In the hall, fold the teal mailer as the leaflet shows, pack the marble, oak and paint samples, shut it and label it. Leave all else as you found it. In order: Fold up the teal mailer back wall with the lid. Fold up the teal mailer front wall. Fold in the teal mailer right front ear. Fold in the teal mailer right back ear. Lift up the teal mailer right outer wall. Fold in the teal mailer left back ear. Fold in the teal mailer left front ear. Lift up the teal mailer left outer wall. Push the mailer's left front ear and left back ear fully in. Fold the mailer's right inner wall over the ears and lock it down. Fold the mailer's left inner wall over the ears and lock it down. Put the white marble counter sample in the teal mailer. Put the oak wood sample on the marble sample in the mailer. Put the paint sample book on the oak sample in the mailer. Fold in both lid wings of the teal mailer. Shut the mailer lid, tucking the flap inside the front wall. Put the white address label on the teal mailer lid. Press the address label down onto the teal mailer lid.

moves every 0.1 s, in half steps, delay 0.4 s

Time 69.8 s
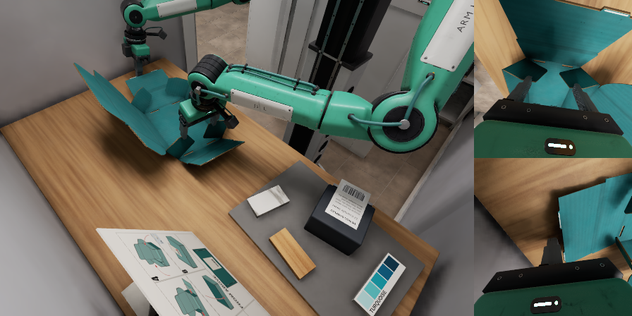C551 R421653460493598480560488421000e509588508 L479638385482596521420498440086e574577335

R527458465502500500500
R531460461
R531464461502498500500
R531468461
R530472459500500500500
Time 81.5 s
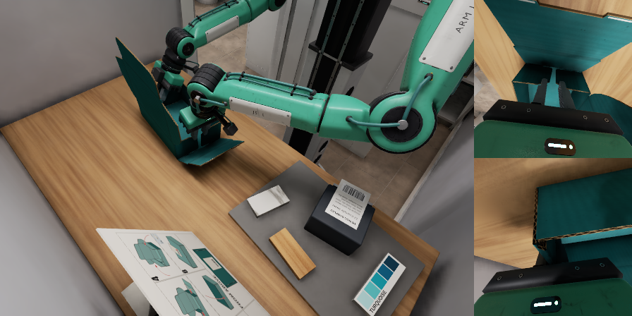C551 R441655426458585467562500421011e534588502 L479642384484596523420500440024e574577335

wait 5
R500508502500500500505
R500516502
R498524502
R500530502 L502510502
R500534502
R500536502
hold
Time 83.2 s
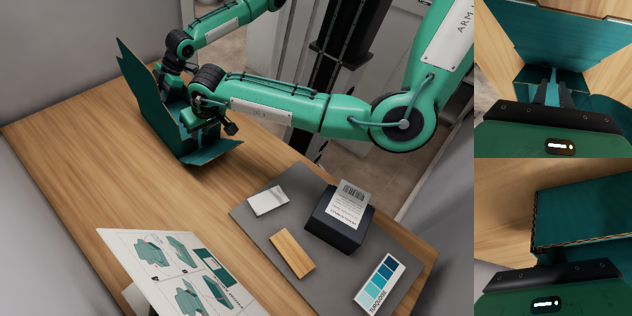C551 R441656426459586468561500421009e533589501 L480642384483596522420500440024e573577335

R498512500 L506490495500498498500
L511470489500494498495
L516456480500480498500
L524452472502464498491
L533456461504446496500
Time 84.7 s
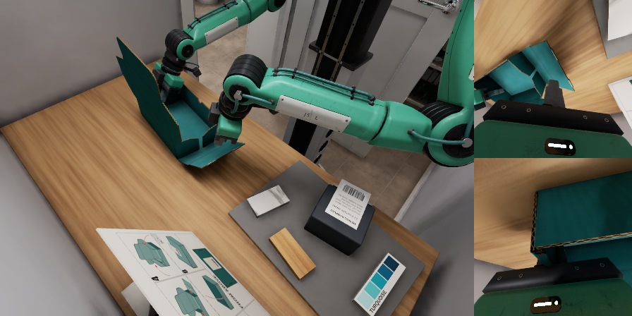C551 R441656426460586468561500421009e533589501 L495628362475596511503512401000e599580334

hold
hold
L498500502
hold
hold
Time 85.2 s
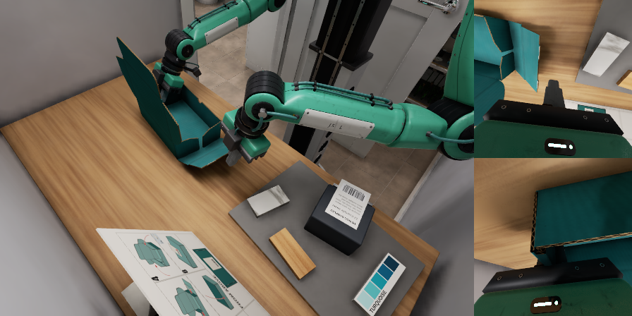C551 R441656426460586468561500421009e533589501 L503630350475597503560518422000e609584341

L491508513496500496500
L484522524493500495500
L486548521
L491566515
L484542522502500502500
L473500535504500504500
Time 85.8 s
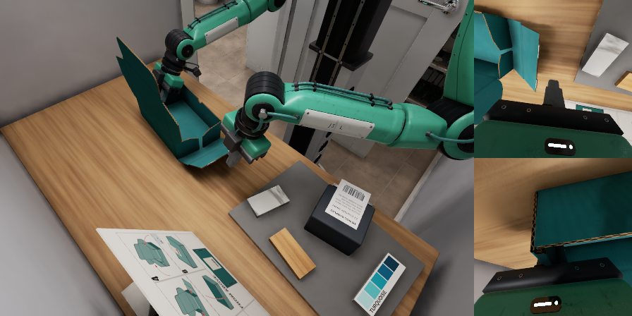C551 R441656426460586468561500421009e533589501 L502631350476597502561516423000e608584342

L467470539
L470458541498500500500
L468456543496500498500e457504510
L466456545
L462466546
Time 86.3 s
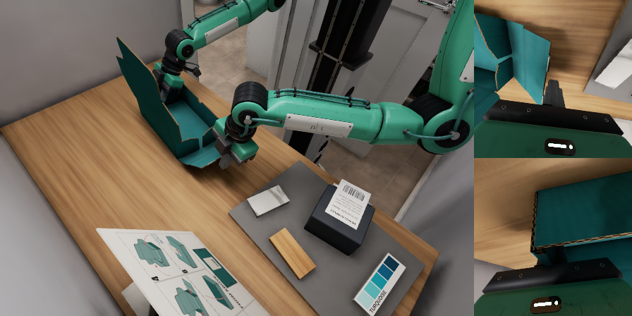C551 R441656426460586468561500421009e533589501 L497640357477597502561516423000e601587348

L462478550502500500513
L460490552507500505500
L462500550513500511533
L468512543519500514500
L473522537524500518517
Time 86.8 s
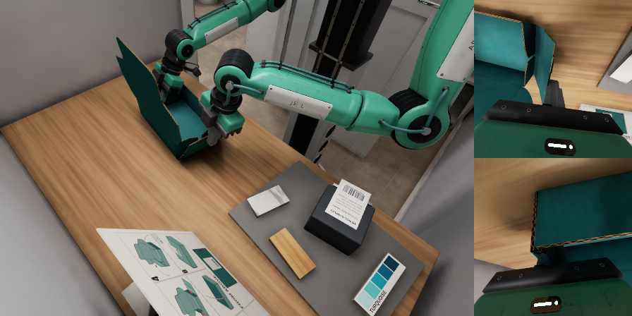C551 R441656426460586468561500421009e533589501 L487629369477597500561515422000e590588352

L479528530524500520500
L482532526522500516512
L486536521513500511500
L486534521504500504504
L486530519493500495500
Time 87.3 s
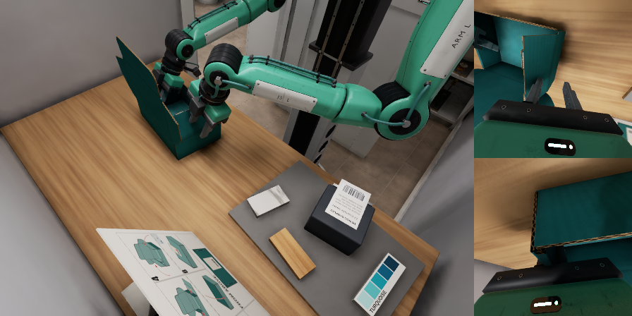C551 R441656426460586468561500421009e533589501 L479632379466593515559533426049e590590359

L487524517487500491495
L489520515485500489500
L493518511485500487500
L497516506485500487500
L498518502485500489500
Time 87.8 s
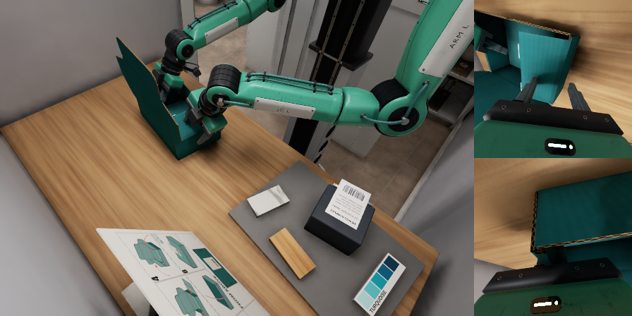C551 R441656426460586468561500421009e533589501 L475640384462591519557539428064e587591363

L502520500485500489500
L502520498485500487492
L506520495485500487500
L506520495487500489485
L505520493491500493500e486494497
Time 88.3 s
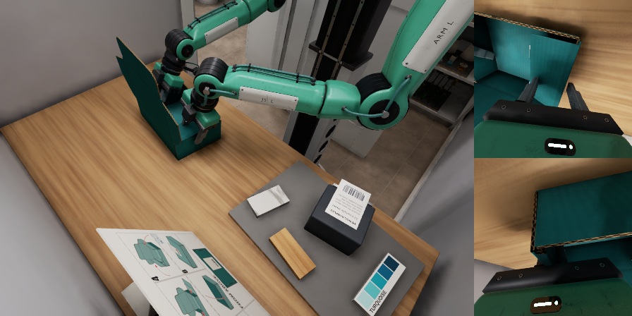C551 R441656426460586468561500421009e533589501 L473645386472596507561524424060e580590366

L505522493493500495479
L505522493494500497500
L505520493494500497491
L505514491492500497500
L507510489488500497482
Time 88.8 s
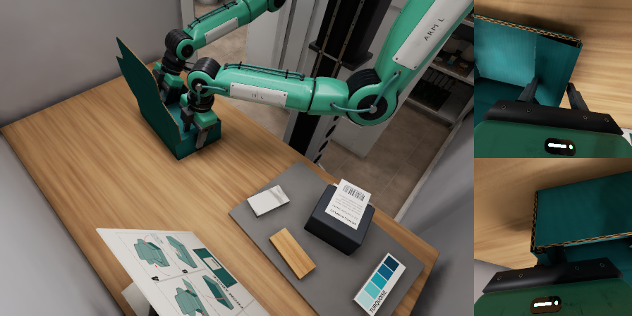C551 R441656426460586468561500421009e533589501 L474650385480598497562510422055e576589367

L505504491486500501500
L505502490483500508490
L505504488481500514490
L503504488481500516490
L501504488480500518490
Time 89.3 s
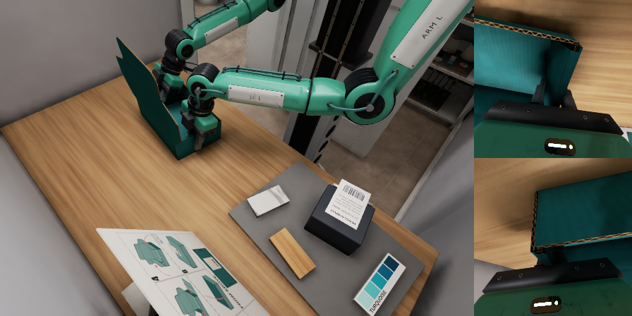C551 R441656426460586468561500421009e533589501 L475654384482598490562503422026e575589367

L499506488480500520490
L497506488480500522492
L495506490482498520493
L495506494487498511495
L498506498494498505495
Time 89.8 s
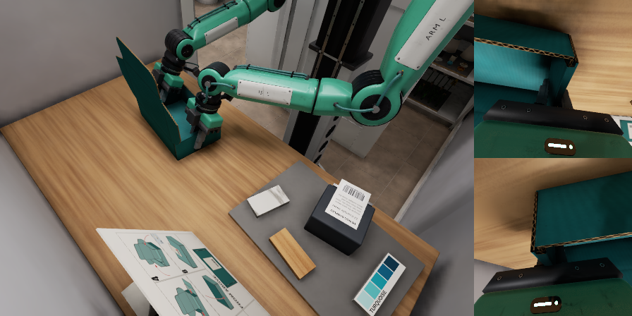C551 R441656426460586468561500421009e533589501 L476653383470593477562501421017e580590367

L498506498498498502495
L498506498498498502495
L498506498498498500505
L498514498e496500496
L498522498
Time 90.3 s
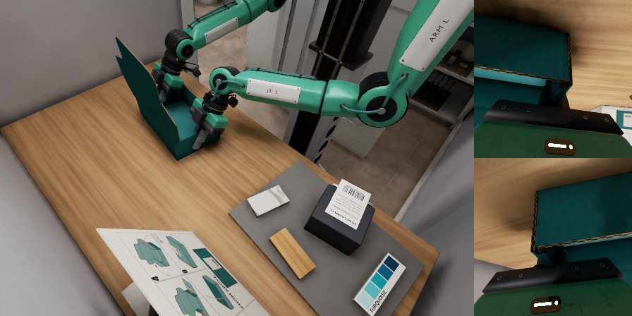C551 R441656426459586468561500421009e533589501 L475653381459585468562500421009e584591368

L500528498
L500530498500498500500
L500532498
L500534498
hold
hold
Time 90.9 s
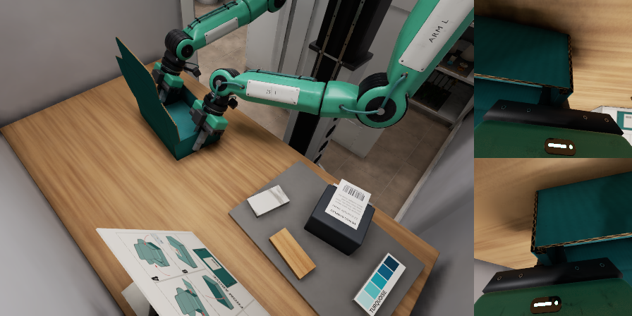C551 R441656426459586469561500421009e533589501 L475654381458585467562500421010e584591367

hold
hold
R500508500498498502510 L500524496496498502510
R500506500498498502523 L500516498498498502527
R500504500500498500500 L498506496498498502500
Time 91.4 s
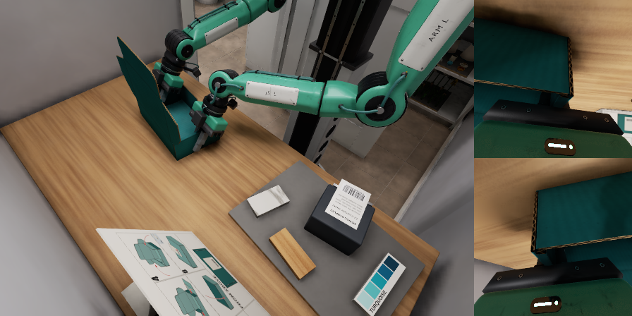C551 R441656426459586469561500421009e533589501 L475655381460586468562500421010e583591368

R502500500500498500512 L498494496498498500508
R502486498500498500500 L498466498500500498500
R502468500502498498500 L500436500504500496500e499494486
R502438502505500493500 L514410499507500491500e502494480
R505418506507500491505 L530398493511500485500e504494478
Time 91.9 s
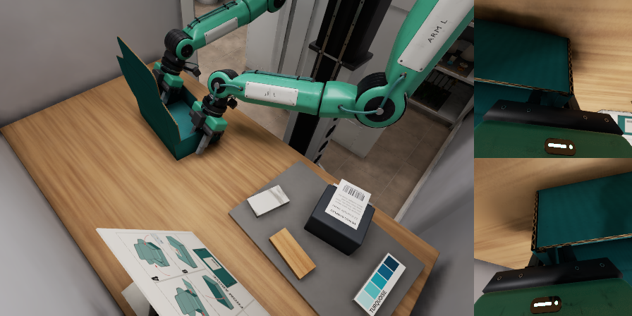C551 R441656427460586469561500421032e533589501 L476656381461587470562500421036e583591368

R499414516507498483500 L555404483518500478500e514496473
R493422533508498473510 L570420476520498474500e521496470
R485436554507496463500 L553454483514500481500
R482452564506496459500 L522484494
R486472545503496472500
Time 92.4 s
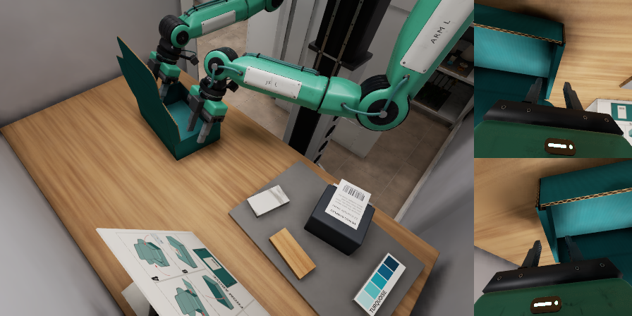C551 R441643427466590473562500422050e530589503 L479636380470592476562500421045e585590362

hold
hold
hold
hold
hold
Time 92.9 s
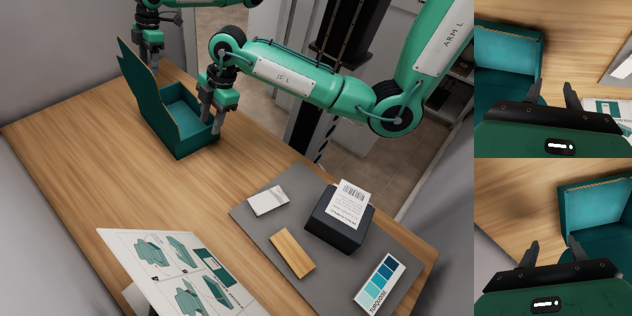C551 R437630439491597476563487423060e516588507 L487628377480597484562500421045e587590360

R502500502
R502500504 L504498500
hold
hold
hold
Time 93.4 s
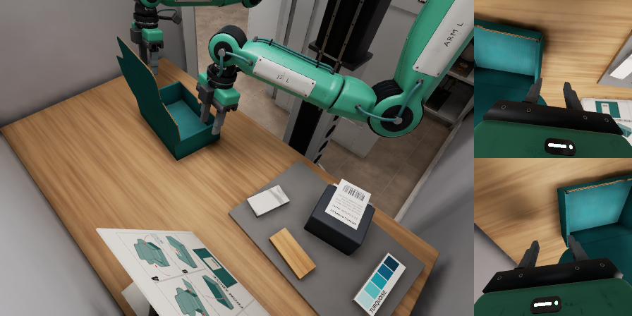C551 R437630439492597476563486423060e515588507 L488628377480597484562500421045e587590360

hold
R502498498 L502500498
R501498494 L501498494 B499499499
R501498490 L501498492500498500500 B497498499
R501498490 L501498490 B496498499
R501498488 L501498490 B495498498
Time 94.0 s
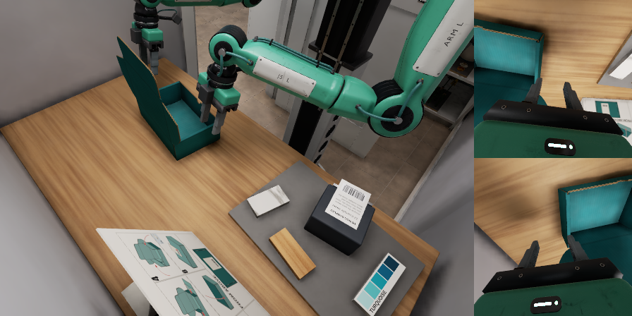C551 R437630439492597476563486423060e516588507 L488628377480597484562500421045e587590360

R500498482500498500500 L503500484 B494497497
R498498478 L502500480 B493496497
R496498476 L500498480500498500500 B493495497
R496498474500498500500 L498498478 B492495496
R495498472 L500500474500498500500 B491494495
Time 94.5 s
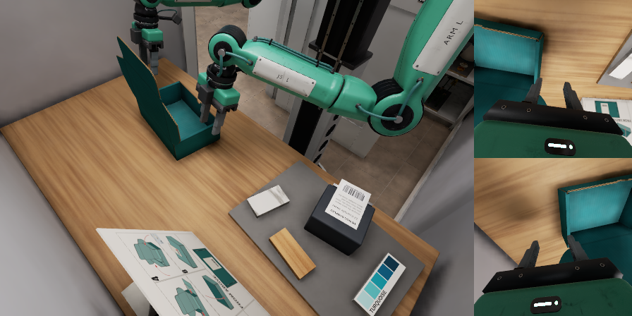C551 R437630439492597477562486423060e515589508 L488628377480597484562500422045e588590360

R497498470500498500500 L501500472500498502500 B490494495
R497498466 L501498470500498502500 B489494495
R497498462500498500500 L499498468498498500500 B488493495
R497498462 L499498466498498500500 B488493495
R493498463500498500500 L499498466500496500500 B487493494
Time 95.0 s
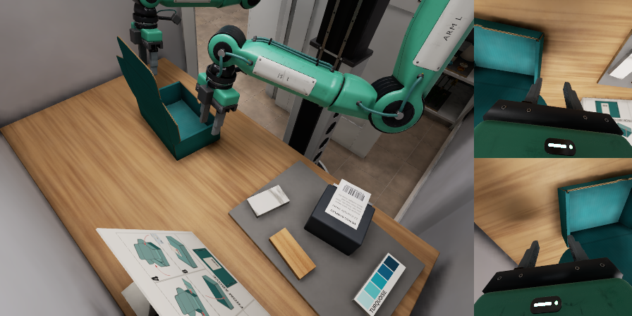C551 R437630439492597477562487423060e514590509 L488628377480597484562500422045e589589363

R492498459500496500500 L499498464 B486492494
R494498456 L501498462500498500500 B486491494
R494498456498498502500 L500498460500498500500 B486492494
R492498457500498502500 L498500460500498500500 B486492493
R494496454500496500500e482504459 L498500460500496500500 B485491493
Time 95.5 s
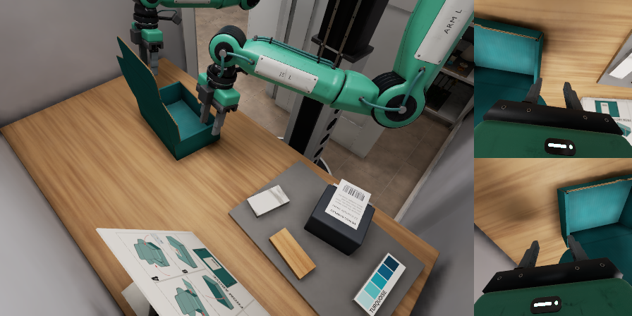C551 R437630439493597477562486423060e512592510 L488628377480597484562500422045e589588366

R494498454 L500498458 B485491493
R494498454500498500500 L500498460500498500500 B485491493
R494498454500498500500 L500498460500498502500 B485491493
R492498455500496500500 L498498458500496502500 B485491493
R492498457 L498498460 B485492493
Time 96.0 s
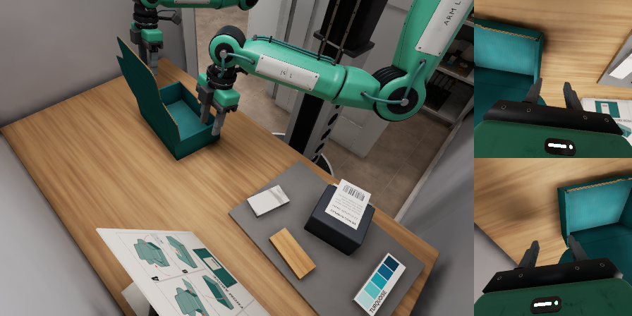C551 R437630438492597477563487423060e512593510 L488628377480597484562500422045e590586370

R492498455 L498498460500498500500e496488476 B485492493
R494498454498498500500 L498498460500498500500 B486491494
R496496456498496500500 L499498462498496500500 B486491494
R492498461 L499500464 B486492494
R493498463500498502500 L499498466500498500500 B487493494
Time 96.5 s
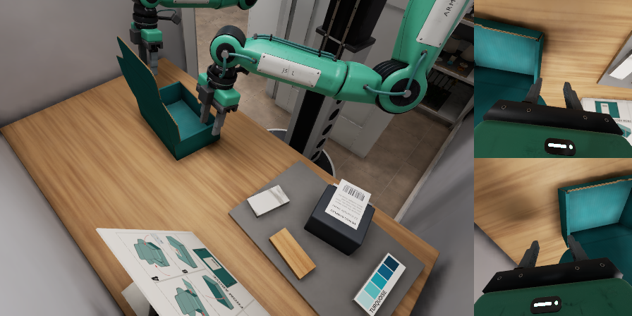C551 R437630439493597477562487423060e511592511 L488628377480597484562500422045e592584373

R495496462500498502500 L501498466500498500500 B488493494
R495498462500498500500 L499498466500498500500 B488493494
R495498466500498500500 L499498470500498500500 B489493495
R495498470500498500500 L500498474 B490494495
R495498472 L500498476500498500500 B490494496
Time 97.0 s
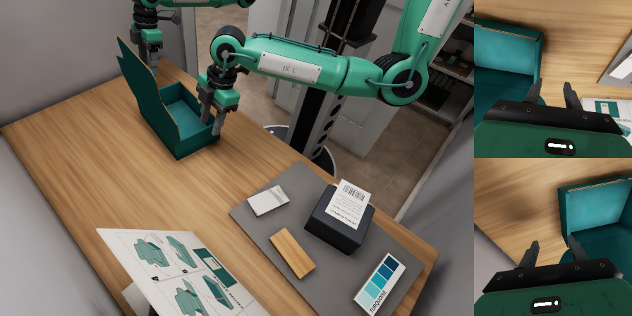C551 R437630438492597477563487423060e510591513 L488628377480597484562500422045e592582376

R498498474500498500500 L500498476 B491495496
R498496476 L500498478500498500500 B492495497
R496498480 L500498482 B493496497
R496498482 L501498484 B494496497
R499498486500498500500 L501498488 B495497497
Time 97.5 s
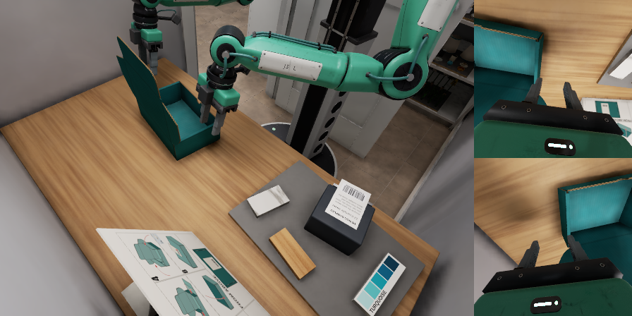C551 R437630438492597477562487423060e510589513 L488628377480597484562500422045e592581380

R499498490 L501500490500498500500 B496498498
R499498494 L501498494 B497499499
R502498496 L502498496
hold
hold
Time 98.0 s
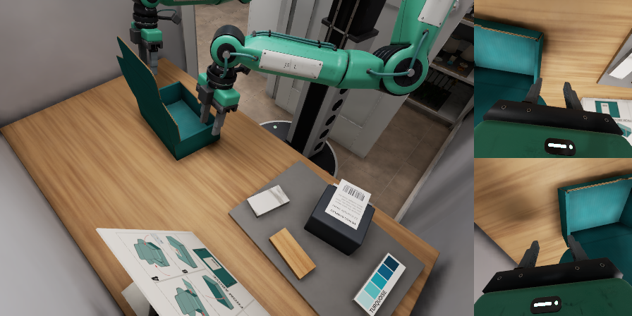C551 R437630439493597477563487423060e510588514 L488628377480597484562500421045e592580381

R502498500
hold
hold
hold
hold
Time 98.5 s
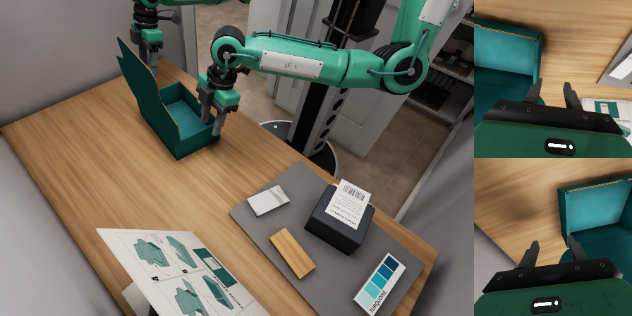C551 R437630438492597477563487423060e510588514 L488628376480597484562500422045e593580382

L541502462503504494511
L580504425507510487522
L598506405511512487500
L598506407511512487511
L596506409511512485500
L596506409511512485511
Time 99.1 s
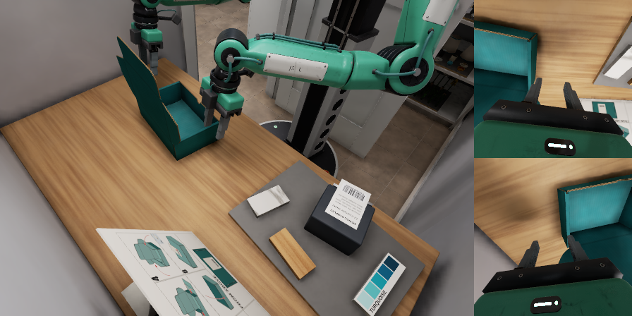C551 R437630438493597477563487423060e510588514 L496628369484598487560499420067e599578377

L594506409509512485500
L589504416509512485500
L556502449
L520498482
hold
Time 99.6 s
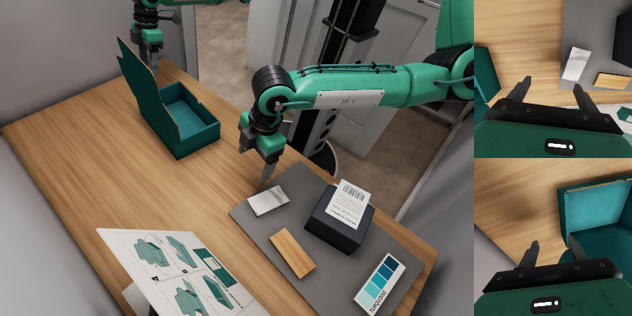C551 R437630438492597477563487423060e510588514 L519631346494600497551500414089e613572366

hold
hold
hold
hold
L500496504
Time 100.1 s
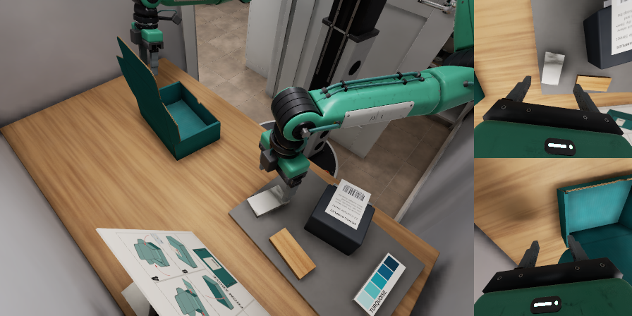C551 R437630438492597477563487423060e510588514 L528631337500600500547500412089e619567361

hold
hold
hold
L500542504
L498586504
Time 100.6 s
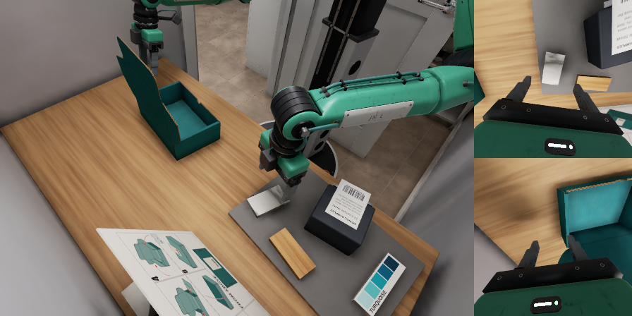C551 R437630438492597477563487423060e510588514 L528631337500600500547500412089e619567361

L500596504
L500578502
L502558504
L500540504
L502520502
hold
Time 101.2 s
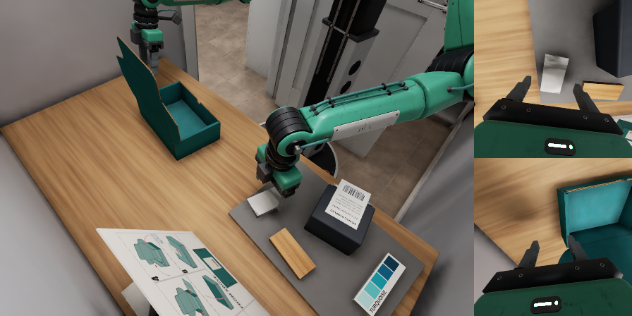C551 R438630438492597477563487423060e510588514 L528645338500600500547500412089e616571365

hold
L500498502500500500460
L500498502500500500460
L500498502500500500460
L500496502500500500460
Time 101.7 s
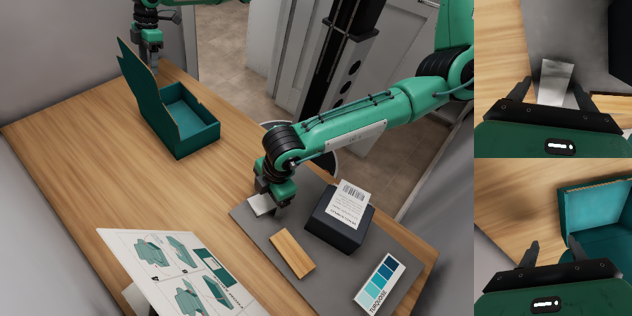C551 R438630438492597477563487423060e510588514 L528655338500600500547500412089e613573368

L500498502500500500490
L500498502500500500490
L500498502500500500490
hold
hold
hold
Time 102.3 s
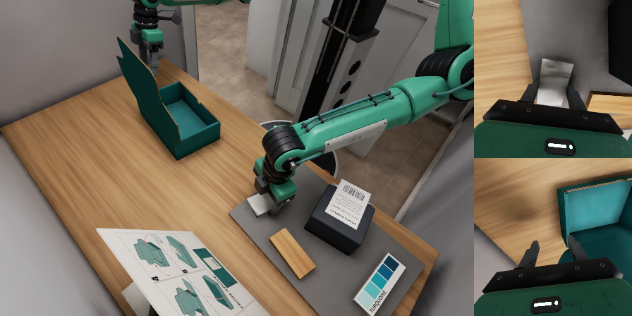C551 R437630438492597477563487423060e510588514 L528655338500600500547500412055e613573368

hold
L500460502
L498424504500502500500e516480476
L489412515500510500500e510478473
L477424530500520500500
L458444548500534500500
L445464563500544500500
L436478574500552500500
L435482576500554500500
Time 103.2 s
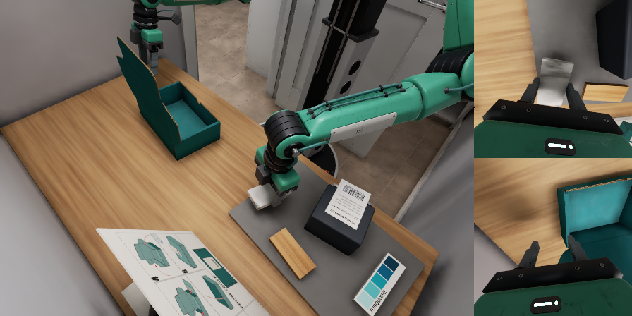C551 R437630438492597477563487423060e510588514 L527643339500600500545500411055e616570364

L435482578500554500500
L435482578500554500500
L435482576500556500500
L435484576500556500500
L435484576502554500500
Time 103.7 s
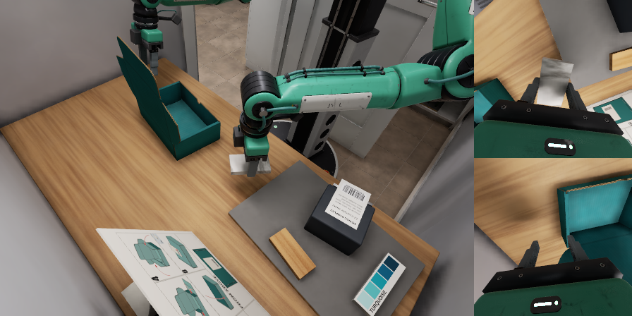C551 R437630438492597477563487423060e510588514 L511634357500600500501500400055e603570364

L435482576502554500500
L435482576500554502500
L435484576500552502500
L433492580500542500500
L431498583500532500500
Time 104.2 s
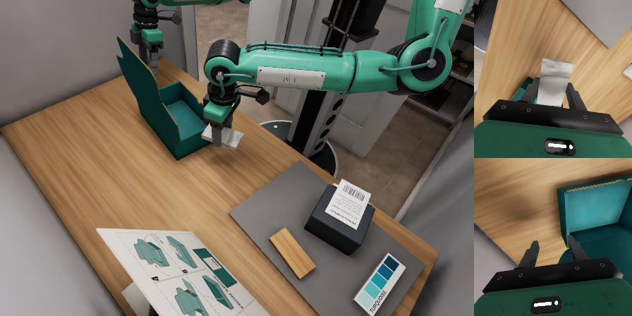C551 R437630438492597477563487423060e510588514 L493630376500600500452501413055e584569368

L431510585500518502500
L435522580500508502500
L448542565
L464558543
L484576520
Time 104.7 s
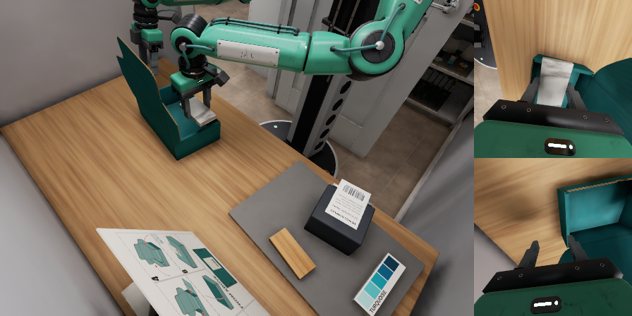C551 R437630438492597477563487423060e510588514 L475629397500600500422500438055e564567379

L496584502
L502578496
L504562498
L504540500
L504524498
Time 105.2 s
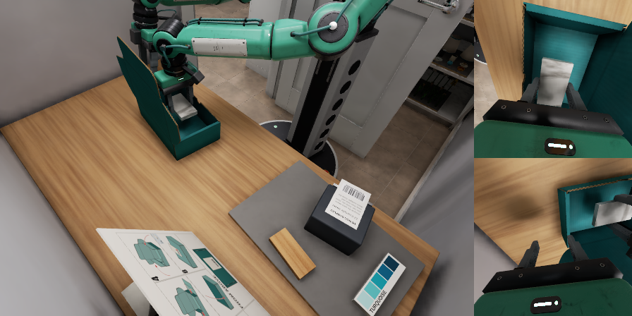C551 R437630438493597477563487423060e510588514 L464642410500600500420500439055e554567392

hold
L504502498
hold
hold
L502496500
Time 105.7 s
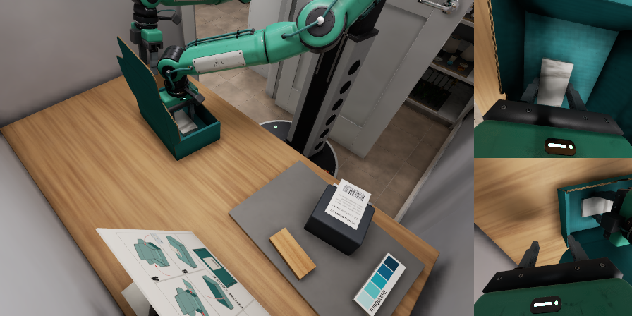C551 R437630438492597477563487423060e510588514 L463657409500600500421500439055e550567400

hold
hold
hold
hold
hold
hold
